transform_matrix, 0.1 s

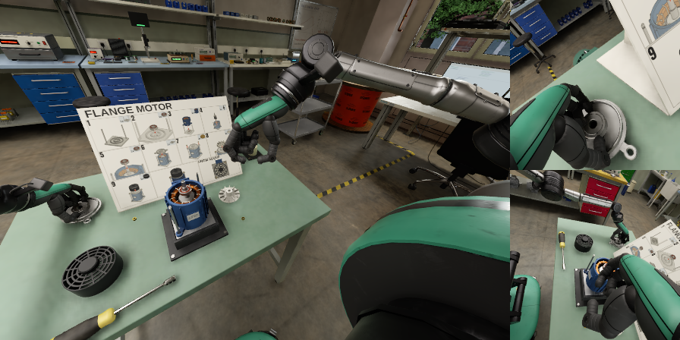R 365 -210 277, -24 14 -96, 50 87 0, 11, tips 17 28 106, 18 65 108, 6 44 74, -10 40 66, -22 39 60. L 702 193 10, -7 -24 -97, -96 29 0, 26, tips 17 -18 106, 17 -75 108, 7 -44 74, -10 -40 66, -21 -39 60. Base. Head -33 32. Camera 136 -49 491, 62 -47 -63, -55 -83 8
right matrix: -0.834 0.495 -0.243 0.365 0.476 0.869 0.137 -0.210 0.279 -0.001 -0.960 0.277; gripper: 0.011; thumb: 0.017 0.028 0.106; index: 0.018 0.065 0.108; middle: 0.006 0.044 0.074; ring: -0.010 0.040 0.066; little: -0.022 0.039 0.060
left matrix: -0.281 -0.957 -0.067 0.702 -0.928 0.289 -0.236 0.193 0.245 -0.004 -0.970 0.010; gripper: 0.026; thumb: 0.017 -0.018 0.106; index: 0.017 -0.075 0.108; middle: 0.007 -0.044 0.074; ring: -0.010 -0.040 0.066; little: -0.021 -0.039 0.060
base: 0.000 0.000 0.000
head: -0.584 0.565

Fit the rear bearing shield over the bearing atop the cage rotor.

right matrix: -0.834 0.495 -0.243 0.366 0.476 0.869 0.137 -0.210 0.279 -0.001 -0.960 0.277; middle: 0.006 0.043 0.075; little: -0.021 0.039 0.060
left matrix: -0.281 -0.958 -0.063 0.702 -0.928 0.288 -0.237 0.193 0.245 -0.009 -0.969 0.007; gripper: 0.008; thumb: 0.017 -0.025 0.105; index: 0.018 -0.066 0.105; middle: 0.007 -0.044 0.072; ring: -0.010 -0.040 0.064; little: -0.021 -0.039 0.058
